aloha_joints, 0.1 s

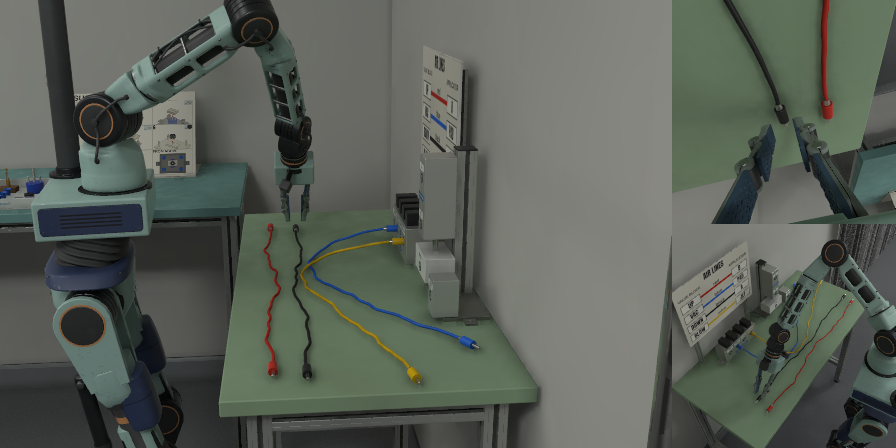R joints 21 53 49 119 -44 13 -31, 435 274 914, 5 49 -87, -99 11 0, 28. Torso joints 441. Base. Camera 225 -1653 1469, 15 94 -29, 99 -16 -1
[0.363, 0.930, 0.850, 2.082, -0.764, 0.230, -0.547, 0.20, 0.441, 0.000, 0.000, 0.000]

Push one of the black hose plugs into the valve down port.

[0.360, 0.961, 0.826, 2.079, -0.785, 0.201, -0.563, 0.20, 0.441, 0.000, 0.000, 0.000]
